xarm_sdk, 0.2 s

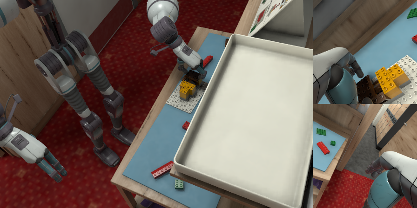R 428 -436 249, 1 1 -100, 100 1 1, 119, tips 21 -14 152, 30 130 154, 6 130 155. L 533 251 91, 5 11 -99, -99 -11 -7, 34, tips 22 -20 139, 23 -95 142, 8 -54 88. Base. Camera 1047 -470 1096, -44 40 -80, 78 62 -12
right.set_servo_cartesian([428.2, -435.6, 248.8, 179.6, -0.3, 90.7])
right.set_gripper_position(850)
right.move_thumb(21.3, -13.5, 151.9)
right.move_index(29.9, 129.6, 153.6)
right.move_middle(5.8, 130.3, 154.5)
left.set_servo_cartesian([532.7, 251.5, 90.8, -176.2, 5.9, -83.5])
left.set_gripper_position(245)
left.move_thumb(21.7, -20.1, 139.1)
left.move_index(23.3, -95.3, 142.4)
left.move_middle(8.5, -54.4, 87.5)
base.move(0.0, 0.0, 0.0)

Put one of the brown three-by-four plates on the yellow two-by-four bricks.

right.set_servo_cartesian([427.9, -435.5, 248.4, 179.6, -0.3, 90.7])
right.move_thumb(21.3, -13.4, 152.0)
right.move_index(30.0, 129.5, 153.6)
left.set_servo_cartesian([532.7, 251.5, 102.8, -176.2, 6.0, -83.5])
left.set_gripper_position(277)
left.move_thumb(20.7, -15.1, 148.1)
left.move_index(22.3, -97.4, 149.4)
left.move_middle(8.5, -54.4, 89.5)
base.move(-0.2, 0.0, 0.0)
